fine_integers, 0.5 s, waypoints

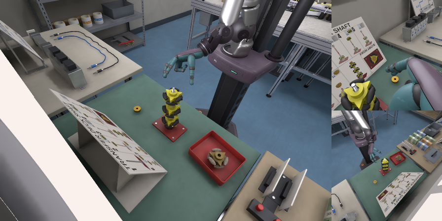R 462 22 241, 58 34 -74, 52 -85 2, 96, tips 15 -9 124, 24 102 125, 6 104 126, -10 40 66, -22 39 59. Camera 852 410 655, -44 -51 -74, -79 61 4
46210,2191,24121,-26674,-7583,-10382,9600,1471,-886,12401,2375,10249,12542,612,10395,12567,-991,3965,6574,-2154,3937,5925

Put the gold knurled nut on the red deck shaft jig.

47727,-4769,21196,-26639,-11927,-7510,5165,1478,1551,12463,2364,7958,12557,608,8006,12529,-994,3968,6589,-2079,3888,5941
